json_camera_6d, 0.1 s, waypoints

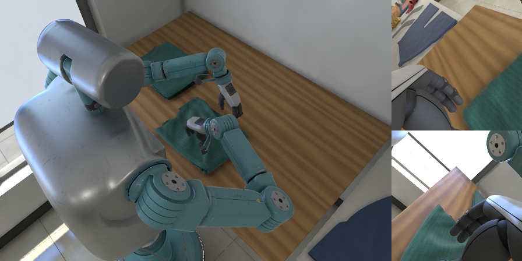R -1 27 1140, -4 51 86, -66 -66 36, 40, tips 15 19 124, 21 74 125, 4 74 125. L 124 -74 1202, -4 51 86, -69 -64 34, 40, tips 15 -19 124, 21 -75 125, 4 -74 125. Base. Camera 1888, -6 -59 -80
{"right": {"position": [-0.001, 0.027, 1.140], "rotation": [-0.747, 0.558, -0.362, -0.664, -0.656, 0.358], "gripper": 0.040, "thumb": [0.015, 0.019, 0.124], "index": [0.021, 0.074, 0.125], "middle": [0.004, 0.074, 0.125]}, "left": {"position": [0.124, -0.074, 1.202], "rotation": [-0.722, 0.581, -0.375, -0.690, -0.637, 0.343], "gripper": 0.040, "thumb": [0.015, -0.019, 0.124], "index": [0.021, -0.075, 0.125], "middle": [0.004, -0.074, 0.125]}, "base": [0.000, 0.000, 0.000]}

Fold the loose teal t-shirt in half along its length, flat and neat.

{"right": {"position": [-0.001, 0.027, 1.139], "rotation": [-0.754, 0.551, -0.357, -0.656, -0.662, 0.364], "gripper": 0.040, "thumb": [0.015, 0.019, 0.124], "index": [0.021, 0.074, 0.125], "middle": [0.004, 0.074, 0.125]}, "left": {"position": [0.124, -0.074, 1.202], "rotation": [-0.723, 0.578, -0.379, -0.690, -0.638, 0.342], "gripper": 0.041, "thumb": [0.015, -0.019, 0.124], "index": [0.021, -0.075, 0.125], "middle": [0.004, -0.075, 0.125]}, "base": [-0.002, 0.005, -0.009]}
